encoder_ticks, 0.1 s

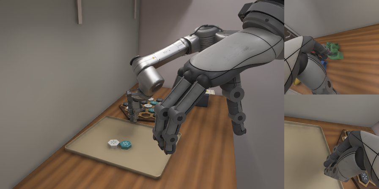R joints 37 82 -52 92 -130 83 -71, 524 -599 59, 0 0 -100, 11 -99 0, 0, tips 17 41 135, 25 56 136, 6 57 135, -10 44 72. L joints 88 41 -64 119 61 -98 92, 613 5 351, 0 0 -100, -100 0 0, 104, tips 9 10 133, 25 -112 135, 6 -113 135, -11 -113 131. Torso joints 776. Base. Camera 793 254 514, -31 -88 -36, -95 32 4
2465,2985,1462,3089,565,2995,1236,0,17,41,135,25,56,136,6,57,135,-10,44,72,3045,2511,1318,3402,2745,928,3092,104,9,10,133,25,-112,135,6,-113,135,-11,-113,131,776,0,0,2048

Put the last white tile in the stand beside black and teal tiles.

2478,2968,1461,3080,561,3012,1238,16,16,33,135,25,68,136,6,68,135,-11,44,72,3045,2511,1318,3401,2745,928,3092,104,9,10,133,25,-112,135,6,-113,135,-11,-113,131,776,0,0,2048
